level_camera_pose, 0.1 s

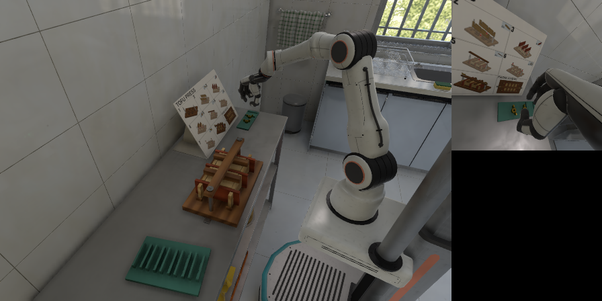R 120 658 1211, 1 100 -1, -56 1 83, 15, tips 24 41 155, 25 92 156, 9 62 105, -14 57 94, -30 56 85. Base. Camera 799, 0 63 78, 100 0 0
R530664553501600499444501583015t500500500i500500500m500500500r500500500l500500500 B500500500

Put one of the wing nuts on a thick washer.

R532672560500600500441500581015t500500499i500499499m500500501l501499499
